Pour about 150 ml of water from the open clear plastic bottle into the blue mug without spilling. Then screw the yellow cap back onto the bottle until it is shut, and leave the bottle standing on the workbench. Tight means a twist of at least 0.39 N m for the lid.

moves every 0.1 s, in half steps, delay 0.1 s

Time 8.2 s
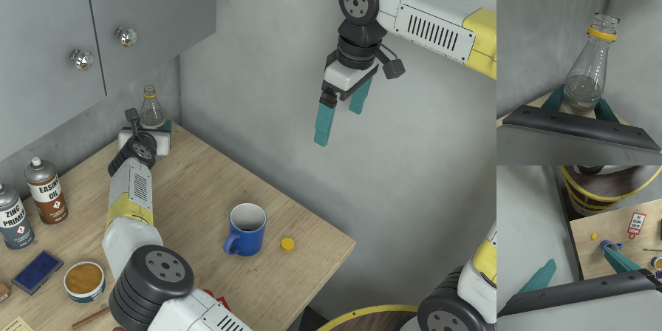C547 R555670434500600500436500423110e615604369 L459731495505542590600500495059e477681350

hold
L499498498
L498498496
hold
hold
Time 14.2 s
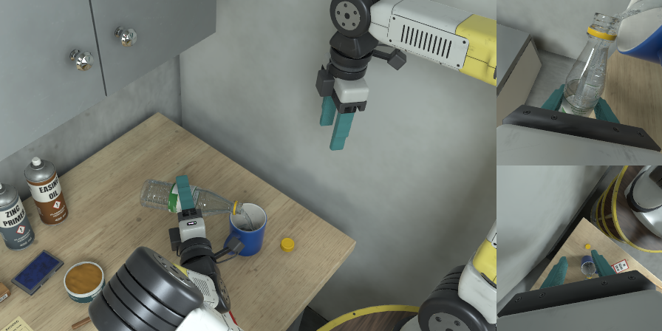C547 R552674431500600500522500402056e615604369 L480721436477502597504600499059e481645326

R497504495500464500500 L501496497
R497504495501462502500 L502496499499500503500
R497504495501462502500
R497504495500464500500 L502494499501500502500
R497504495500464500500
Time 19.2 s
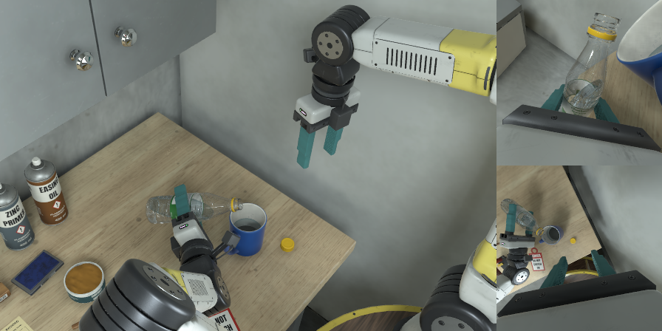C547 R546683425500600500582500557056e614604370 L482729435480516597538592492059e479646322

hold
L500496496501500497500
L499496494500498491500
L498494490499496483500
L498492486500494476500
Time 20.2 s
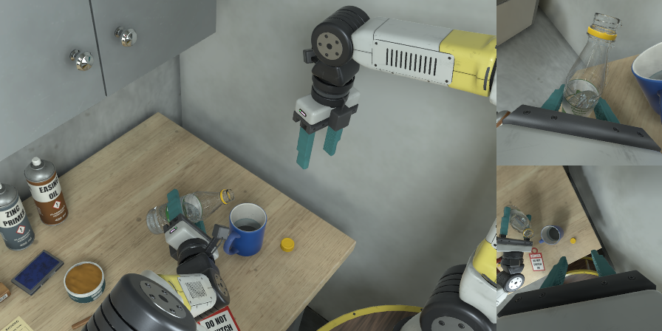C547 R545684425500600500582500557056e613604370 L480727431479524595566575495059e480642314

R481554482 L498490481498492468500
R480572481 L495490480499492465500
R483582482 L498490481499492465500e496498462
R487588486 L498490481500492467500
R491590491 L498490481500492467500
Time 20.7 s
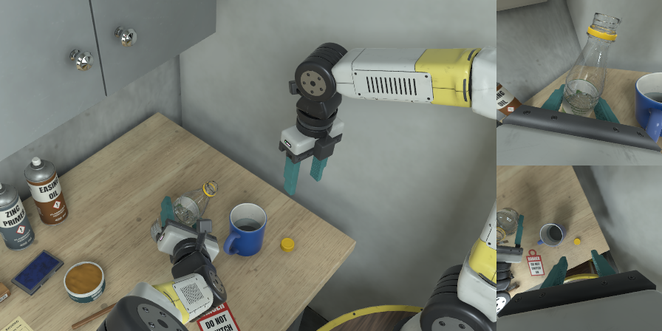C547 R540700421501600499582500557056e609604373 L479725426480532593587550501059e481638304

R497590495 L498490481500492467500
R501588497 L501488482498490468500
R502580499 L501488482497490466500
R502568499 L499492483499492465500
R502546499503498501500 L497504484499494470500
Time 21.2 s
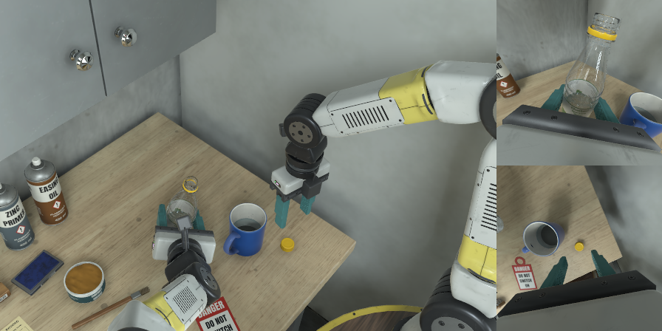C547 R539725420501600499582500557056e599606380 L479723421484539590598519509059e482637295

R502526499 L500516485500494476500
R502510499501500502500 L502524490500496487500
R502502499 L501530497500498496500
L502524499
L502516499
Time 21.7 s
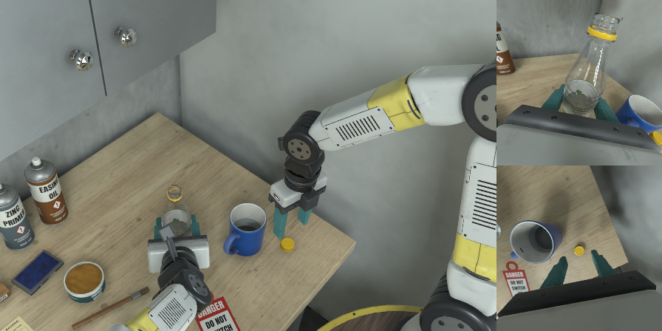C547 R539732420500600500582500557056e596607383 L478728418487542590599500514059e477643290

hold
L502500499500500500500
hold
hold
hold
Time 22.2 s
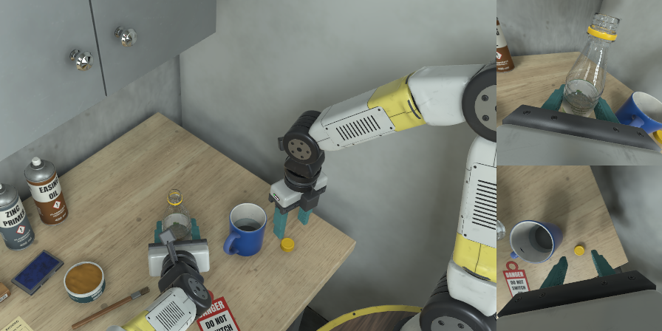C547 R539732420500600500582500557056e596607383 L478731418487542590599500514059e476644291

R502500499
L503498501
hold
hold
hold
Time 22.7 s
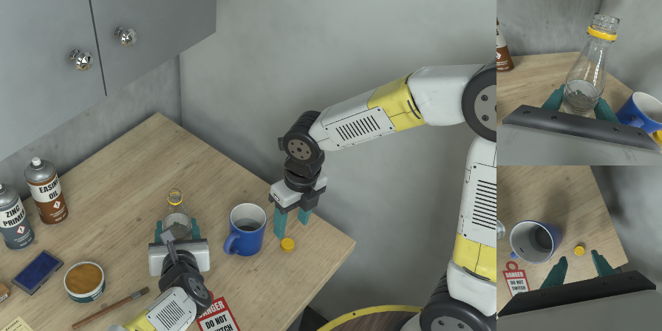C547 R539732420500600500582500557056e596607383 L478731418487542590599500514059e476644291

R503512501
R503528501
R502550499
R502564499
R503558501
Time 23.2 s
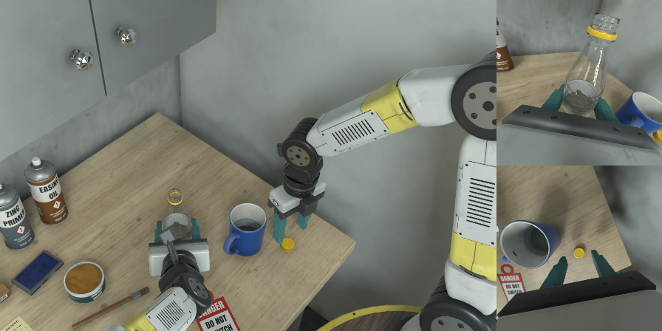C547 R539739420500600500582500558056e592608386 L478731418487542590599500514059e476644291

R502540499500500500460
R502526499500500500460
R502516499501500502460
R502506499501500502460
R502502499500500500469
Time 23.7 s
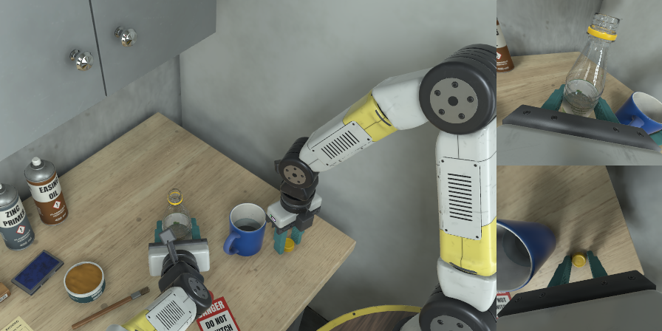C547 R539750420500600500582500557031e585612391 L478731418487542590599500514059e476644291

hold
hold
hold
hold
R502490499
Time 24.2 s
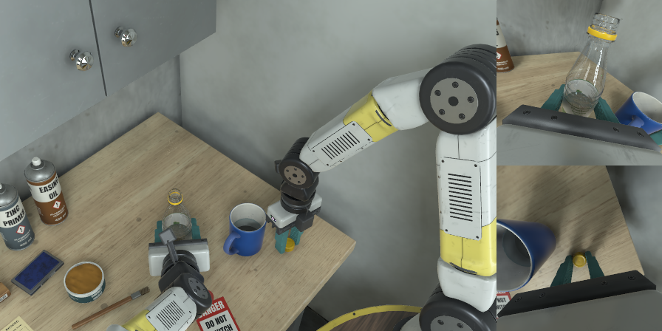C547 R539750420500600500582500557030e585612391 L478731418487542590599500514059e476644291

R502474499
R502446499
R499422498
R492408497
R485402496
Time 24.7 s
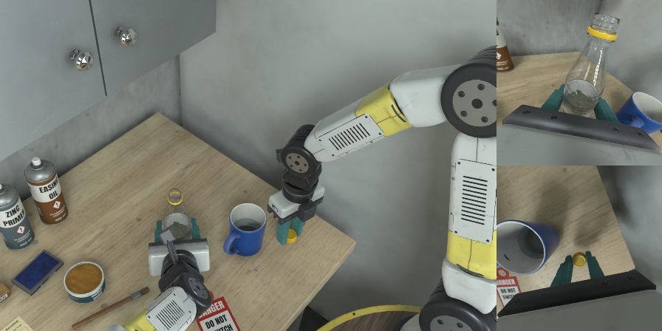C547 R539739420500600500582500558030e592608386 L478731418487542590599500514059e476644291

R478398495
R475398494
R474400497
R471402496
R459408493
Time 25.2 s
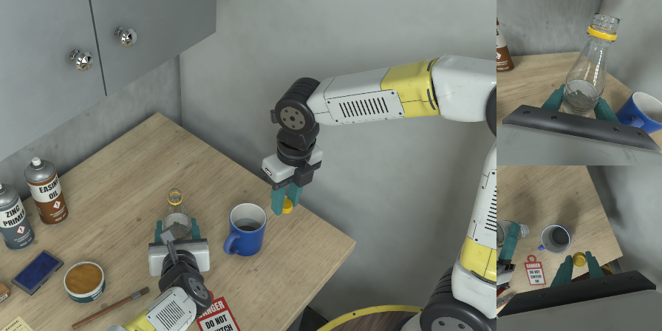C547 R533711419500600500582500557030e601605378 L478731418487542590599500514059e476644291

R445416490
R431430488
R419444487
R408462488
R401476486
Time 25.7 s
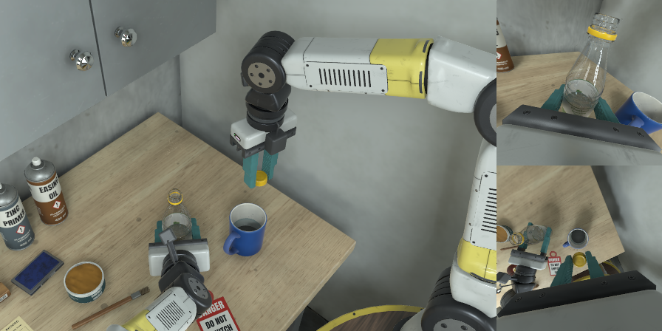C547 R516689416500600500582500557030e595606379 L478731418487542590599500514059e476644291

R398488485
R400494485e410530515
R409496485
R419496487
R443496491
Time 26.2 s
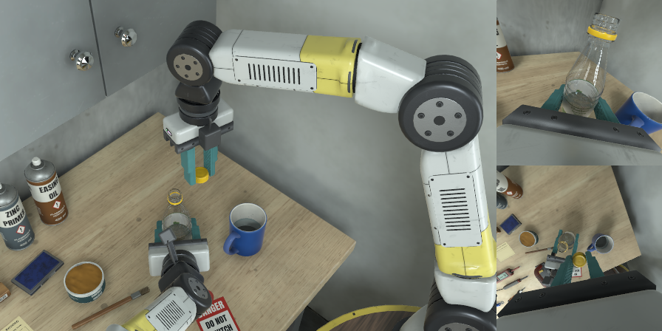C547 R488686413501600500582500558030e572613384 L478731418487542590599500514059e476644291

R466498494
R486498498
hold
hold
hold
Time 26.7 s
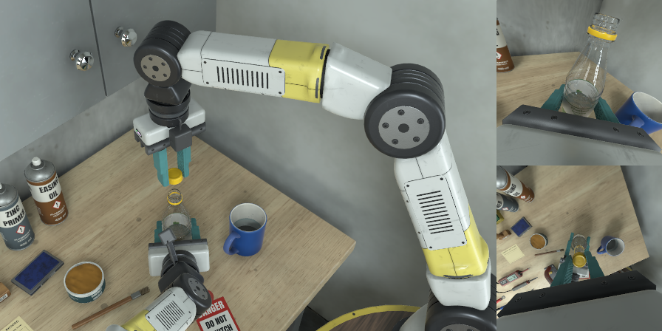C547 R479685411500600500582500557030e564617385 L478731418487542590599500514059e476644291

hold
R504498500
hold
hold
hold
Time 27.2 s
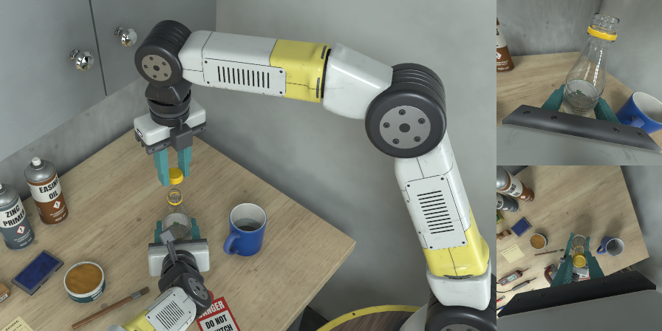C547 R479685411500600500582500557030e564617385 L478731418487542590599500514059e476644291

R504512498
R504526498
R502538499
R500542500
R503534501
